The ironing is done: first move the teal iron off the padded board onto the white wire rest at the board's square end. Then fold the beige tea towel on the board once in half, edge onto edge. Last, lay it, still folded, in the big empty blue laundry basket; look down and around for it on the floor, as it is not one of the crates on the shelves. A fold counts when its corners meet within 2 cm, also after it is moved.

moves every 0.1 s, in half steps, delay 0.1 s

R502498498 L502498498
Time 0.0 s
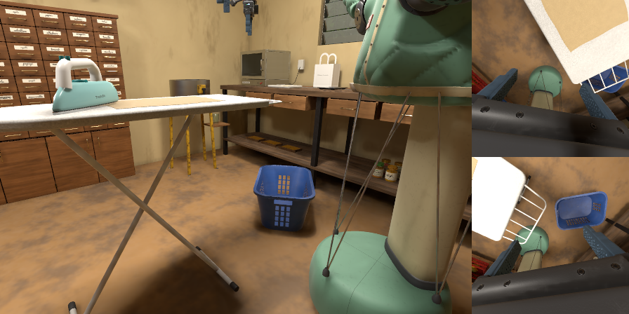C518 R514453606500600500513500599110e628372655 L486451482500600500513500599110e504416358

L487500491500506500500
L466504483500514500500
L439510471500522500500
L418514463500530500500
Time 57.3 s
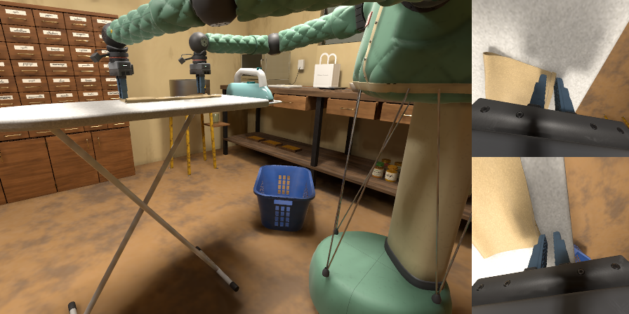C518 R456521568501600500437500578013e554460646 L389523504501600499436501576016e487457423

R518458482500446500516 L507456493500500500512e501480510
R522466478500436500500 L511454487500502502500e498484498
R522472478500434500507 L516454480502504502527e497488484
R522476478500436500500 L521456470502504500500e499486470
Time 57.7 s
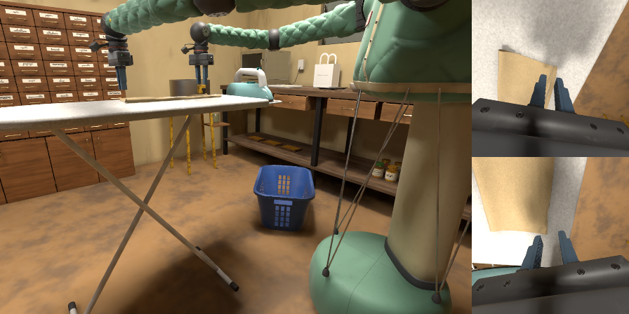C518 R458512565500600500414500552029e554454646 L391514503500600499436501577021e486452420

R522474476500436500508 L523452466500504500512
R524474476500436500500 L523454468500504500500
R522476476500436500507 L522460472500504500506
R522476476500436500500 L516472478
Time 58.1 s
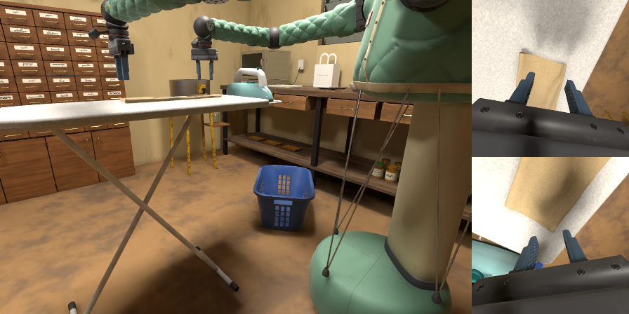C518 R463507560499600500400499507044e555452647 L395505497499600499438500579054e486448409

R522476476500436500506 L513478483500502500500
R522476478500438500500e491486495
R520478478500444500503e491488495
R515480483500456500500 L504498498
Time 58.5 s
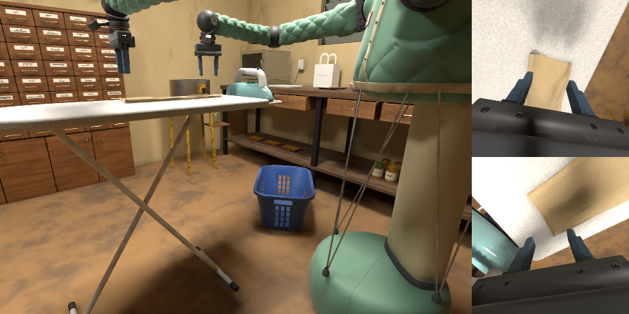C518 R467503556499600500408499461057e555450647 L397501494499600499440500580060e487446404

R513486487500468500500
R507492493500482500500
hold
R502498498
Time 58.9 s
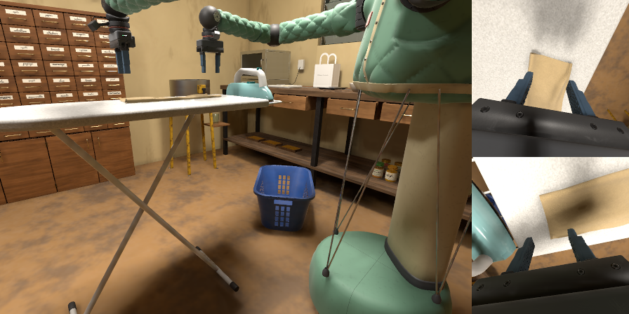C518 R469500553499600500420499440060e554449647 L397501494500600499440500580060e487446404

hold
R502502498
R504524496
R506550495
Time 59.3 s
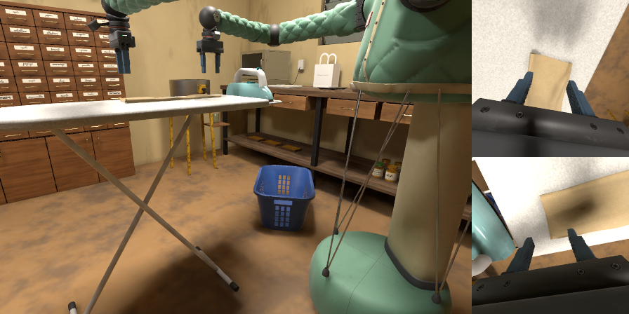C518 R469501553499600500420499439060e554449647 L397501494500600499440500580060e487446404

R508568495
R506572497502502500500
R506566495e491528489
R504554496 L502496496
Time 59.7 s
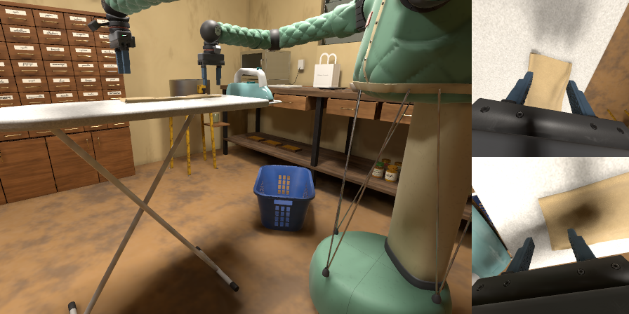C518 R470515553500600500420500440060e555455646 L397501494500600499440500580060e487446404

R504546498
R502540498
R502522498
hold
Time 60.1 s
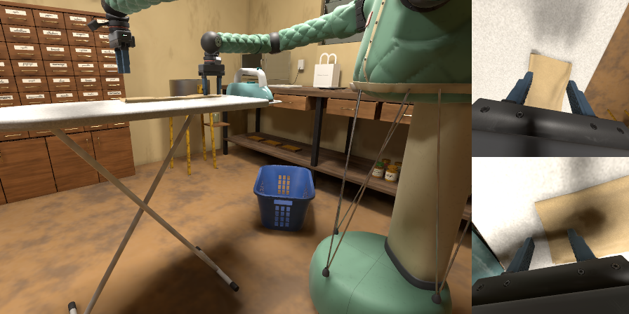C518 R470525553500600500420500440060e555459646 L397501494500600499440500580060e487446403

hold
R502498498
R502500498
R502502498
R502504498
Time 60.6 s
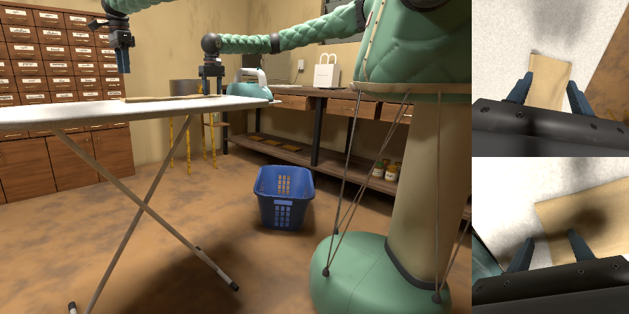C518 R470525553500600500420500440060e555460646 L397500494499600499440500580060e487446403

hold
hold
R500504498500500498485
R493504493
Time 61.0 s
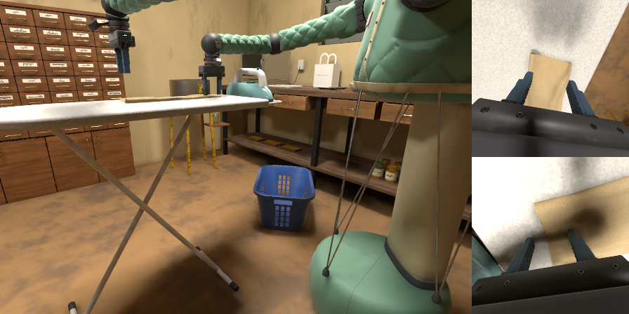C518 R470525553499600500420499440060e555460646 L397500494499600499440500580060e487446404

R487502485502500500471
R484502483 L502498498
R487504485502500498490
R487502487500500498490
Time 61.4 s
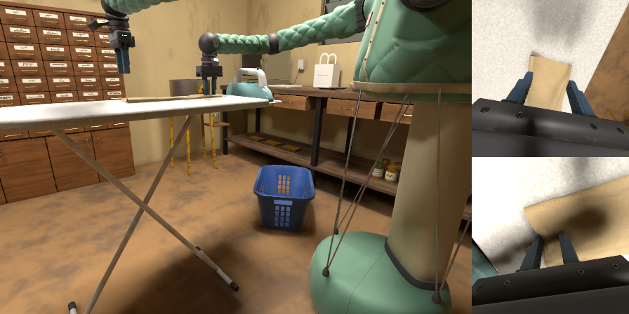C518 R467525550499600500420500440021e552460644 L397501494500600499440500580060e487446404

R489502489500500500491
R489502489500500500490 L502498498
R493504491502500500495
R495502492500500500495
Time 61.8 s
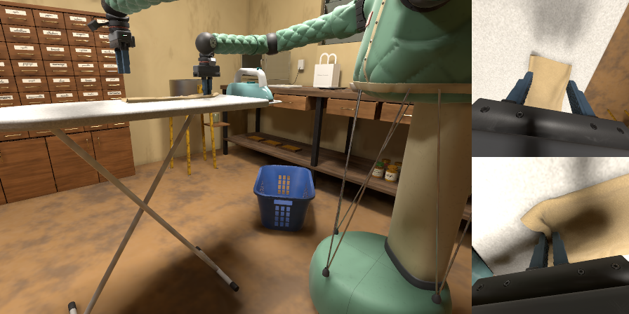C518 R465525549500600500420500440007e550460642 L397501494499600499440500580060e487446404

hold
hold
hold
R493480491
R484456483
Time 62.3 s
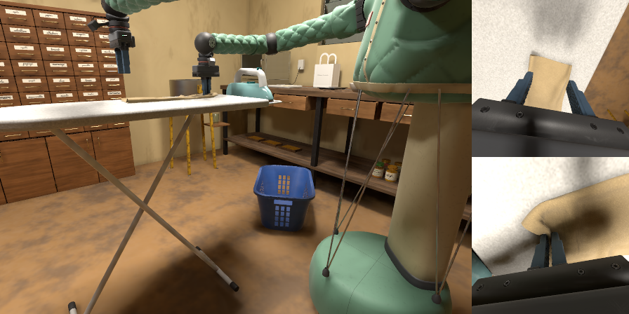C518 R464525548500600500420500440007e549460641 L397501494500600499440500580060e487446404

R480434480
R478424478
R476420478 L504496498
R476424478502500500490e467466473
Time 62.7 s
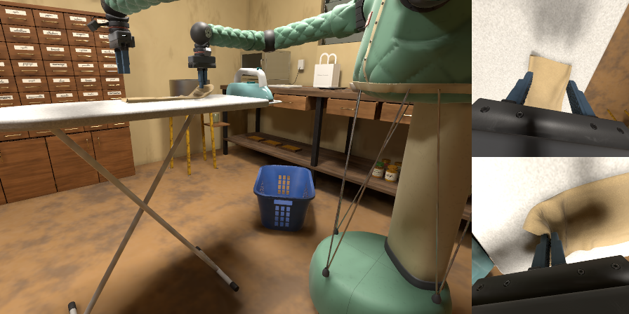C518 R460514545500600500420500440005e545456638 L397501494500600499440500580060e487446404

R480432482
R482440482
R489462489
hold
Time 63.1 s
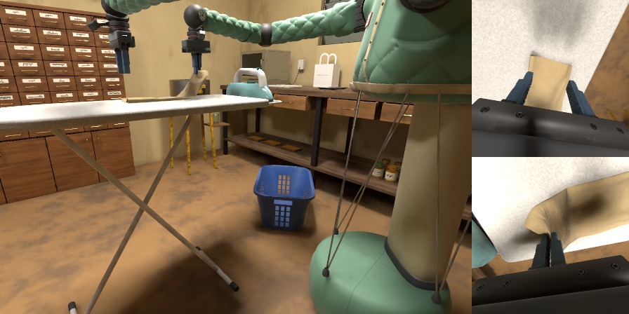C518 R455500541500600501420500440005e540449634 L397501494500600499440500580060e487446404

hold
hold
hold
R504468500 L502480498500500502508
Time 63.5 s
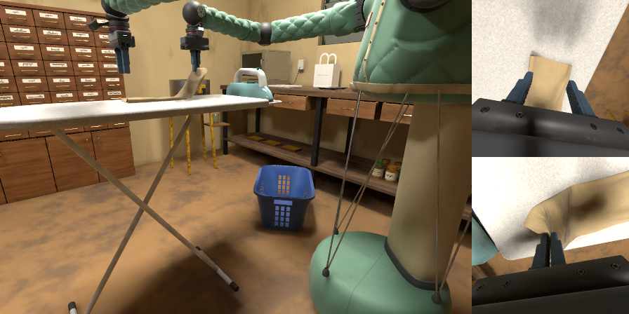C518 R455498541500600501420500440005e540449634 L397501494500600499440500580060e487446403

R505436506 L502460498500500502520e496482518
R505404510e496484496 L504438500e498472518
R507392511e496458500 L504430500500500500514e496472520
R505388512e496442496 L504426500e498474524
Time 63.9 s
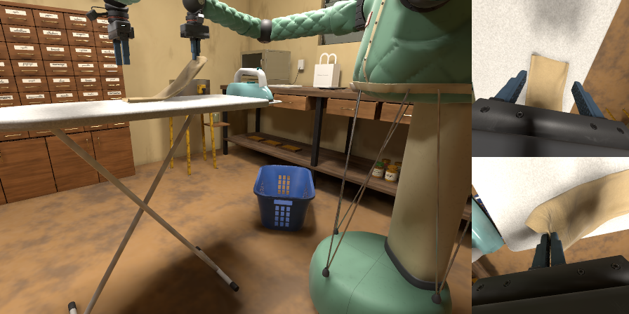C518 R455485543500600500420500440005e540445634 L397492494499600499440500580090e487442403

R503380514500500500500e498438496 L502422498500500500510e496468526
R507388513 L504430498e498474522
R505384514 L502434498500500500505e500472522
R505386516e503432494 L504452498
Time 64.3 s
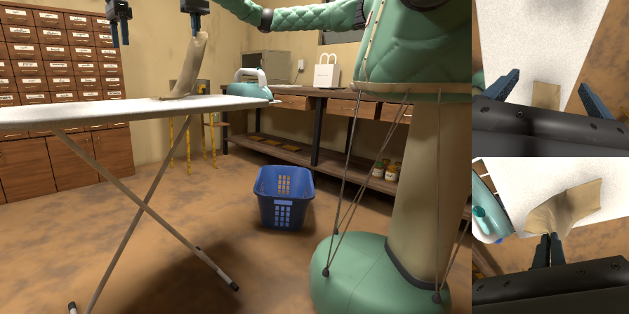C518 R456460546500600500420500440005e541432635 L397477494499600499440500580110e487435404

R506390524500502500500e510430497 L502464498
R506390542500508500500e523422506 L502476500
R509404559500514500500e531426511
R509422580500518500500e538454523
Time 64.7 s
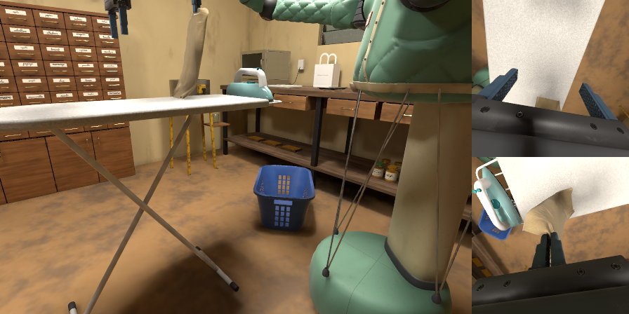C518 R457438553500600500418500443005e545417636 L397470494499600499440500580110e487430405

R510442593500522500500e545464528
R507464606500526500500e551468534
R508476612500528500500e549482534
R510486610500528500500e541504532
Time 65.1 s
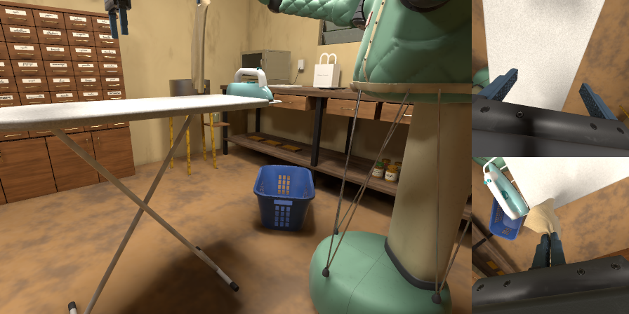C518 R458428573500600499410500457005e557407643 L397471494499600499440500580110e487431405

R510490614502530500500e539510531
R514494609502530500500e537512529
R518502609502532500500e539520531
R528512608500532500500e545522534
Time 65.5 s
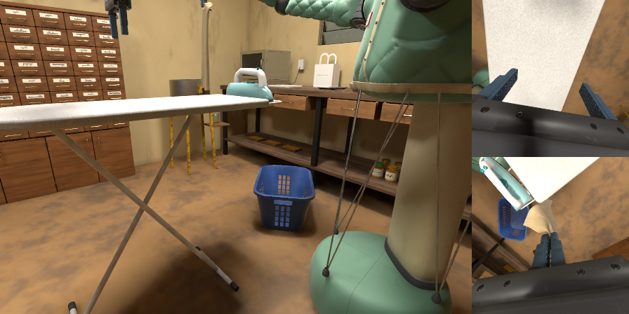C518 R461427597500600500402500478004e567408651 L397471494499600499440500580110e487431405

R537520601500532500500e551524536
R549530594502532502500e558528537
R556540585502534500500e562532537
R565548577500532500500
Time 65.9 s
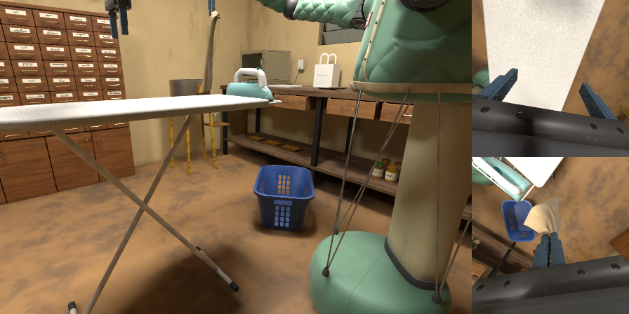C518 R469432619499600500400499501004e581412660 L397471494499600499440500580110e487431405

R570556568500530500500
R574560564500530500500
R574562560500530500500
R571560558500528500500
